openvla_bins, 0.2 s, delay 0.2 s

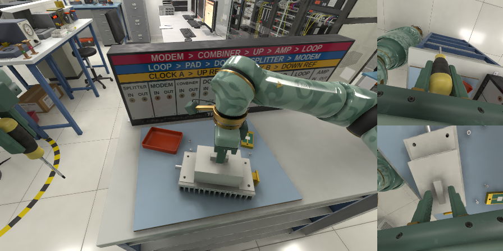R 85 76 417, 0 72 69, 14 -68 72, 30. L -327 28 298, 0 72 69, -16 -68 71, 29. Base. Head -7 44. Camera 492, 0 -72 -70

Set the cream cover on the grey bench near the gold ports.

128 129 130 128 128 128 71 128 128 128 128 128 128 0 128 128 128 128 128
